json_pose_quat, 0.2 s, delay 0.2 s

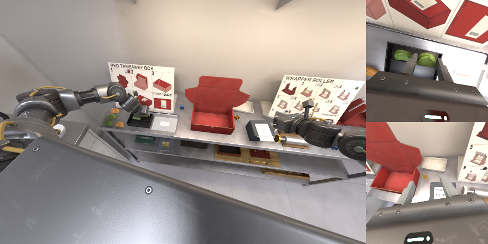R 593 -282 227, 71 40 -58, 49 -87 0, 63. L 515 406 63, 37 6 -93, 16 -99 0, 47. Base. Head 17 57. Camera 117 20 727, 52 16 -84, 30 -96 0
{"right": {"position": [0.593, -0.282, 0.227], "rotation": [0.115, -0.859, -0.224, -0.446], "gripper": 0.063}, "left": {"position": [0.515, 0.406, 0.063], "rotation": [0.014, -0.978, -0.080, -0.192], "gripper": 0.047}, "base": [0.000, 0.000, 0.000], "head": [0.300, 0.995]}

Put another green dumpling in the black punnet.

{"right": {"position": [0.592, -0.282, 0.227]}, "left": {"position": [0.517, 0.404, 0.035], "rotation": [0.017, -0.979, -0.080, -0.187], "gripper": 0.046}, "head": [0.301, 0.994]}
